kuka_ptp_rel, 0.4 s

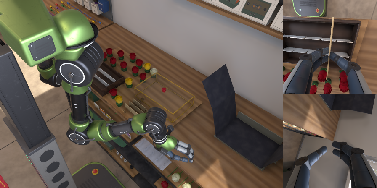R joints 58 -17 138 0 -110 0, 281 -536 247, 42 -67 -61, 33 -51 79, 13, tips 0 -15 146, 12 14 146, -12 14 147. L joints 20 2 103 -31 -90 -116, 451 404 109, 0 -10 -100, 3 99 -10, 0, tips 0 5 144, 12 -7 146, -12 -7 146. Torso joints 780. Base. Camera -203 -835 1164, 46 53 -71, 74 -68 -3

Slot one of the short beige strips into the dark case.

R: PTP_REL {A1 -0.05, A2 -0.02, A3 0.03, A4 -0.02, A5 0.00, A6 0.04}
R: GRIP(12.2)
L: PTP_REL {A1 0.70, A2 0.52, A3 -1.67, A4 -0.12, A5 1.08, A6 0.40}
